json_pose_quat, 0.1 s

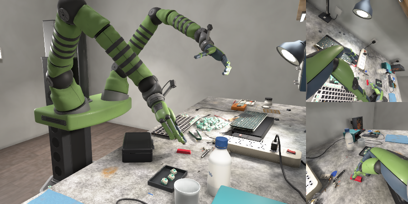R 722 -286 44, 58 16 -80, 30 -95 4, 0, tips 17 37 146, 15 50 145, 6 34 80. L 710 33 280, 3 -91 -42, -87 -23 43, 118, tips 15 27 141, 23 -110 144, 6 -110 144. Camera 1005 -985 345, -48 85 -22, 87 50 1
{"right": {"position": [0.722, -0.286, 0.044], "rotation": [0.032, -0.936, -0.151, -0.316], "gripper": 0.000, "thumb": [0.017, 0.037, 0.146], "index": [0.015, 0.050, 0.145], "middle": [0.006, 0.034, 0.080]}, "left": {"position": [0.710, 0.033, 0.280], "rotation": [0.458, 0.730, -0.421, 0.284], "gripper": 0.118, "thumb": [0.015, 0.027, 0.141], "index": [0.023, -0.110, 0.144], "middle": [0.006, -0.110, 0.144]}}

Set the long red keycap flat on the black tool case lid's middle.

{"right": {"position": [0.722, -0.287, 0.041], "rotation": [0.031, -0.937, -0.149, -0.316], "gripper": 0.008, "thumb": [0.014, 0.022, 0.147], "index": [0.015, 0.061, 0.144], "middle": [0.007, 0.034, 0.081]}, "left": {"position": [0.709, 0.033, 0.280]}}
